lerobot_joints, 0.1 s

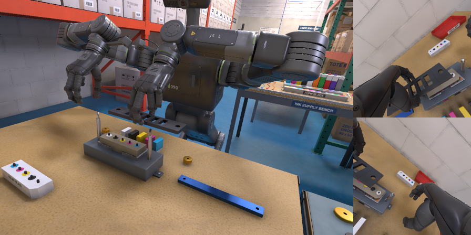R joints 120 51 -88 126 74 -88 76, 466 -165 964, 0 0 -100, 100 -1 0, 55, tips 15 12 124, 24 82 125, 7 82 125, -10 40 66, -22 39 60. L joints 120 32 -90 118 73 -88 86, 480 61 962, 1 0 -100, -100 1 -1, 44, tips 15 -18 124, 24 -77 125, 6 -77 125, -10 -42 56, -22 -41 51. Torso joints 173. Base. Camera 884 332 1161, -84 -38 -38, -44 89 9
{"right_j1.pos": 119.8, "right_j2.pos": 50.8, "right_j3.pos": -88.0, "right_j4.pos": 125.7, "right_j5.pos": 74.4, "right_j6.pos": -87.7, "right_j7.pos": 75.5, "right_grip.pos": 58, "right_thumb_x.pos": 14.7, "right_thumb_y.pos": 11.8, "right_thumb_z.pos": 124.0, "right_index_x.pos": 24.0, "right_index_y.pos": 82.0, "right_index_z.pos": 125.5, "right_middle_x.pos": 6.5, "right_middle_y.pos": 82.0, "right_middle_z.pos": 125.4, "right_ring_x.pos": -10.0, "right_ring_y.pos": 40.0, "right_ring_z.pos": 66.0, "right_little_x.pos": -21.6, "right_little_y.pos": 38.8, "right_little_z.pos": 59.6, "left_j1.pos": 120.2, "left_j2.pos": 31.7, "left_j3.pos": -89.9, "left_j4.pos": 117.6, "left_j5.pos": 72.6, "left_j6.pos": -88.3, "left_j7.pos": 85.5, "left_grip.pos": 46, "left_thumb_x.pos": 14.9, "left_thumb_y.pos": -18.0, "left_thumb_z.pos": 124.4, "left_index_x.pos": 23.9, "left_index_y.pos": -76.8, "left_index_z.pos": 125.4, "left_middle_x.pos": 5.9, "left_middle_y.pos": -77.0, "left_middle_z.pos": 124.8, "left_ring_x.pos": -9.6, "left_ring_y.pos": -42.0, "left_ring_z.pos": 56.1, "left_little_x.pos": -21.7, "left_little_y.pos": -41.5, "left_little_z.pos": 51.0, "t1.pos": 173.4, "forward.pos": 0.0, "left.pos": 0.0, "turn_left.pos": 0.0}

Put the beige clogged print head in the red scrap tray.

{"right_j1.pos": 119.1, "right_j2.pos": 39.5, "right_j3.pos": -88.5, "right_j4.pos": 121.5, "right_j5.pos": 72.9, "right_j6.pos": -89.3, "right_j7.pos": 82.5, "right_grip.pos": 58, "right_thumb_x.pos": 14.8, "right_thumb_y.pos": 11.4, "right_thumb_z.pos": 124.0, "right_index_x.pos": 24.0, "right_index_y.pos": 82.3, "right_index_z.pos": 125.5, "right_middle_x.pos": 6.5, "right_middle_y.pos": 82.3, "right_middle_z.pos": 125.4, "right_ring_x.pos": -10.1, "right_ring_y.pos": 40.1, "right_ring_z.pos": 65.9, "right_little_x.pos": -21.2, "right_little_y.pos": 38.8, "right_little_z.pos": 58.9, "left_j1.pos": 120.9, "left_j2.pos": 41.8, "left_j3.pos": -90.2, "left_j4.pos": 122.4, "left_j5.pos": 73.5, "left_j6.pos": -86.7, "left_j7.pos": 80.4, "left_grip.pos": 30, "left_thumb_x.pos": 18.0, "left_thumb_y.pos": -51.8, "left_thumb_z.pos": 114.2, "left_index_x.pos": 22.5, "left_index_y.pos": -58.4, "left_index_z.pos": 121.4, "left_middle_x.pos": 5.4, "left_middle_y.pos": -60.7, "left_middle_z.pos": 119.8, "left_ring_x.pos": -9.7, "left_ring_y.pos": -42.2, "left_ring_z.pos": 56.0, "left_little_x.pos": -21.3, "left_little_y.pos": -41.5, "left_little_z.pos": 51.0, "t1.pos": 173.9, "forward.pos": -0.1, "left.pos": -0.2, "turn_left.pos": 0.0}
